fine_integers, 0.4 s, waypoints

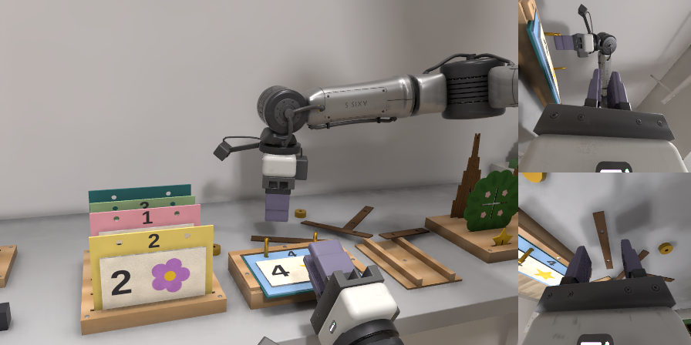R 595 -232 61, 0 0 -100, 53 -85 0, 50. L 415 -47 97, 73 -53 44, -35 26 90, 13. Base. Camera 212 406 343, 53 -80 -28, -83 -56 4
59474,-23219,6107,30196,8656,-10,4968,41514,-4705,9653,10259,5268,8385,1299,0,0,0

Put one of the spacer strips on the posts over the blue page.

59474,-23178,6120,30198,8660,-5,4968,41733,-4214,10426,8894,4576,8640,1299,-27,21,-4
